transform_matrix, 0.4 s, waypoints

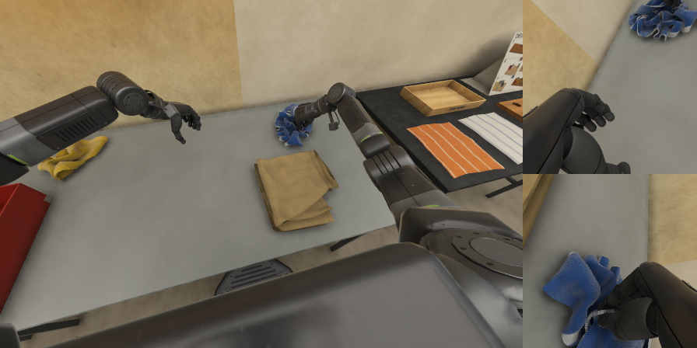R 634 -352 61, 34 -16 -93, 33 94 -5, 0, tips 15 39 125, 22 51 126, 4 50 127, -12 47 122, -28 49 109. L 565 104 183, 0 0 -100, -78 63 0, 58, tips 15 -10 124, 21 -83 125, 4 -83 125, -13 -83 122, -27 -86 109. Base. Head -14 54. Camera 76 -19 595, 54 -14 -83, -25 -97 1
right matrix: -0.880 0.329 0.342 0.634 0.288 0.943 -0.165 -0.352 -0.377 -0.046 -0.925 0.061; gripper: 0.000; thumb: 0.015 0.039 0.125; index: 0.022 0.051 0.126; middle: 0.004 0.050 0.127; ring: -0.012 0.047 0.122; little: -0.028 0.049 0.109
left matrix: -0.627 -0.779 0.000 0.565 -0.779 0.627 -0.001 0.104 0.000 0.000 -1.000 0.183; gripper: 0.058; thumb: 0.015 -0.010 0.124; index: 0.021 -0.083 0.125; middle: 0.004 -0.083 0.125; ring: -0.013 -0.083 0.122; little: -0.027 -0.086 0.109
base: 0.000 0.000 0.000
head: -0.249 0.950

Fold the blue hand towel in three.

right matrix: -0.880 0.329 0.342 0.635 0.288 0.943 -0.165 -0.354 -0.377 -0.047 -0.925 0.061; thumb: 0.021 0.083 0.100; index: 0.018 0.025 0.113; middle: 0.006 0.036 0.118; little: -0.028 0.050 0.109
left matrix: -0.627 -0.779 0.000 0.565 -0.779 0.627 0.000 0.103 0.000 0.000 -1.000 0.183; gripper: 0.057; middle: 0.004 -0.084 0.125; little: -0.028 -0.085 0.109
